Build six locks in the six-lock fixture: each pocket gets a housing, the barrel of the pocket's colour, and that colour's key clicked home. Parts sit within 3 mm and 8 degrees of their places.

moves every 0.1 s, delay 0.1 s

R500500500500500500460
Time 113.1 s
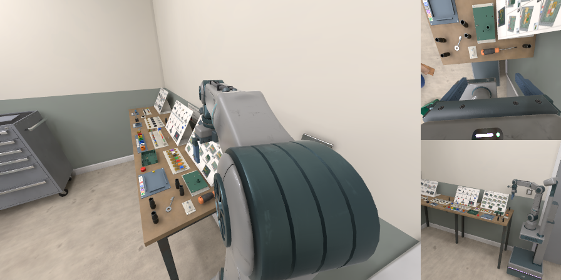C530 R506580357499600500588501547110e518527270 E472529

R503500503502502500460
R509500508505504501460
R519500517509508502467
R529501528514514503500
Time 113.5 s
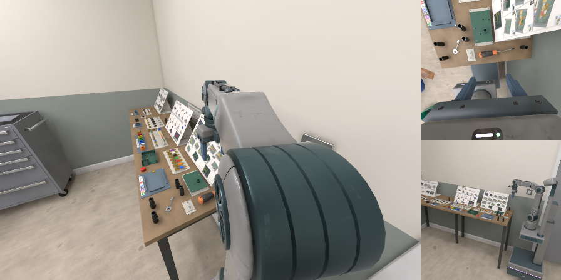C529 R511580361498600507591498541044e519527269 E472529

R534504533518517504500
R536507534519517504500
R535512532518516503500
R533517530517515502500
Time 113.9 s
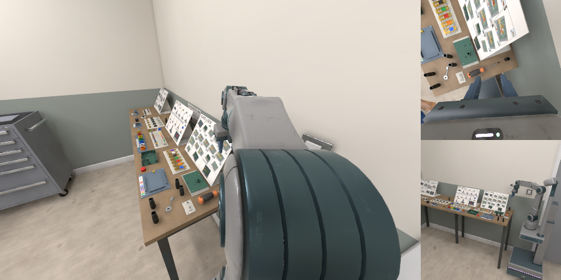C529 R526583375498594533599496517044e519527268 E472529

R529523527515513502500
R525528523513512502500
R521534520511510502500
R518539516510508502500
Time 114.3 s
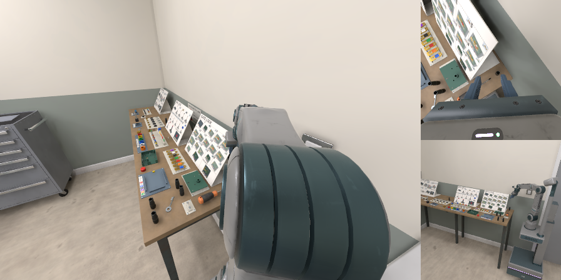C530 R537595385503586551600498498044e520527271 E472529

R514544513508506501500
R510547510506505501500
R506545506
R504539503502501500500
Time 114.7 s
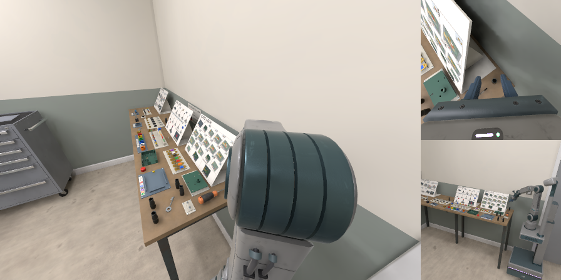C530 R542614390506582557600500490044e522527279 E472529

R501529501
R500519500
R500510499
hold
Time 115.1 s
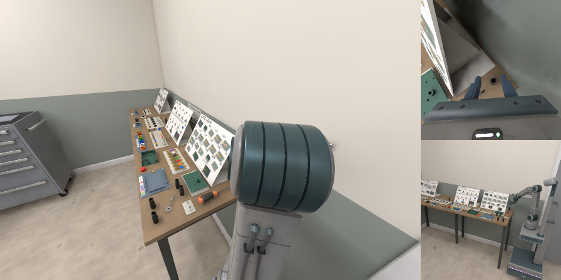C530 R542623390506581558599500490044e523528283 E472529

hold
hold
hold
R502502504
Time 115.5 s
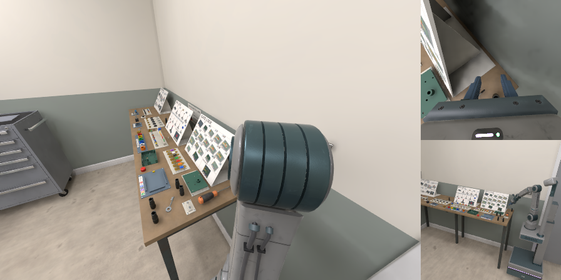C530 R542623390506581558600500490044e523528283 E472529

R504508506
R504521506
R503532504
R501535502
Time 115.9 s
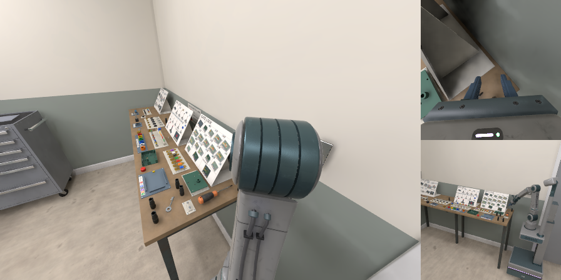C529 R544631392506581558599500490044e525529291 E472529

R500532500
R500523500
R500515500501500501500
hold
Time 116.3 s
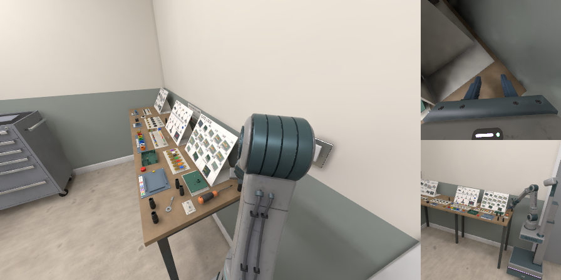C530 R544642392506581558599500490044e531531298 E472529

hold
R499500500500500500500
R500500500
hold
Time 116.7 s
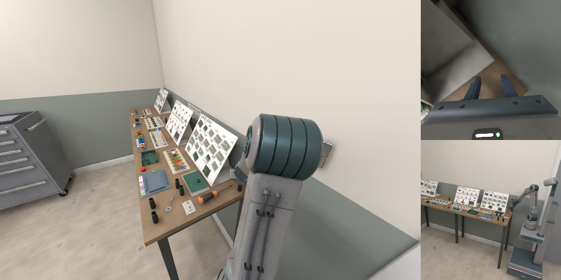C530 R544643392506581559599500490044e532531298 E472529

hold
hold
R499500496496498500500
R499500492492496500500
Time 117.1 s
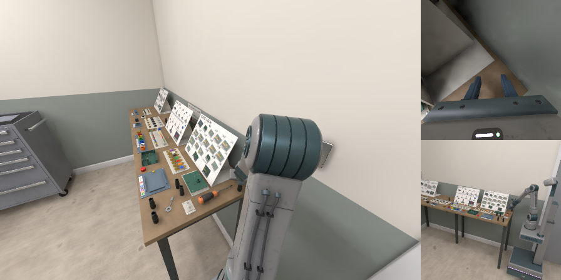C530 R544643391505582557600500491044e530531298 E472529

R498499489489494499500
R501499486486493499500
R501498485485493499500
R500498484485493499500
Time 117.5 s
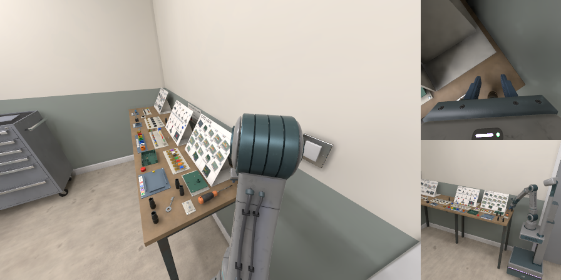C530 R543642386501591541600499501044e525530298 E472529

R500498484485493499500
R500498484486493499500
R500499486487493500500
R500498488488494500500
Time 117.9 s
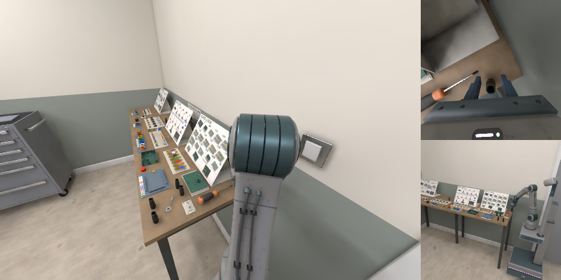C529 R543641379498598521599499512044e525531299 E472529

R500499492492496500500
hold
R500500499499500500500
hold
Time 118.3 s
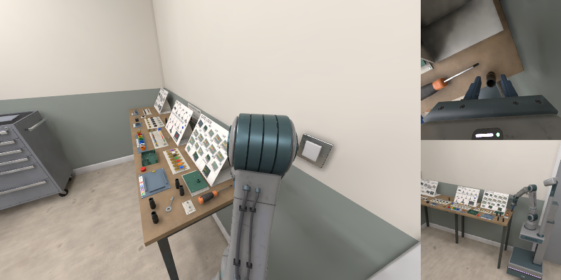C530 R543641377498599514599500515044e525531300 E472529

hold
R500500500500500500460
R500500500500500500460
R500500500500500500461
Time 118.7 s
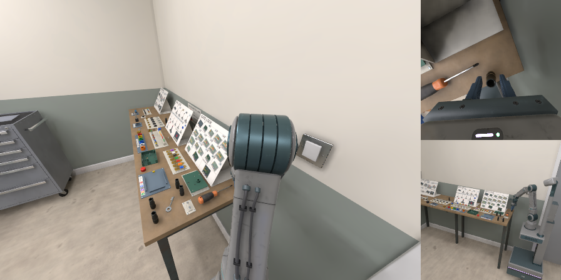C530 R543641377498599514599500515022e525531300 E472529

hold
R500498500
R500490500
R499481500
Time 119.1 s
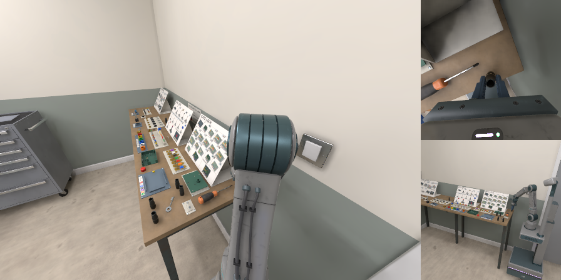C530 R543639377498599514599500515022e525531299 E472529

R496469498
R492460496500499500500
R486457492500498500500
R480460488500497500500
